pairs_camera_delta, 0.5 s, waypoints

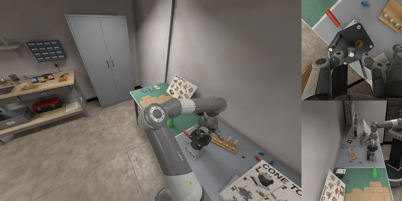R 378 240 735, 6 79 61, 98 7 -18, 15, tips 0 -21 176, 30 114 165, 0 17 177, -30 116 165. Base. Camera 903, 0 -79 -62

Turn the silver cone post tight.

position x=+0 y=-6 z=-4 rotation rx=-0.1 ry=+1.9 rz=+2.0 grip=+6 thumb thumb_x=+0 thumb_y=-2 thumb_z=+0 index index_x=+0 index_y=+10 index_z=-8 middle middle_x=+0 middle_y=+4 middle_z=+1 ring ring_x=+0 ring_y=+8 ring_z=-7 | base forward=+0 left=+0 turn_left=+0.0
